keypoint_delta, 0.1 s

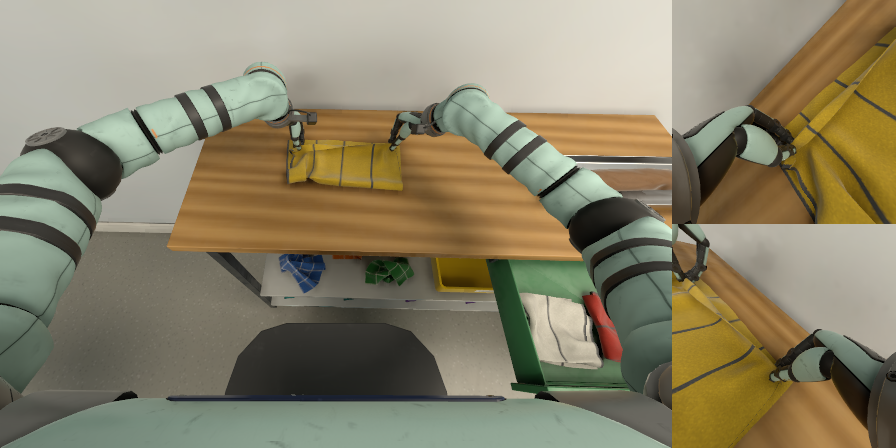R 142 487 484, -33 94 -9, -29 0 96, 0, tips 14 35 106, 18 41 105, 7 41 106. L -94 484 477, 7 98 -19, -6 -19 -98, 0, tips 14 -38 103, 19 -46 105, 4 -45 104. Base. Head 0 55. Camera 1355, 0 88 47, 100 0 0

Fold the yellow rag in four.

R502500499497501508497499508t499508496i499498499m497499498 L500499491501505524501502524t499501500i498501499m500497500 B500500500 E500500
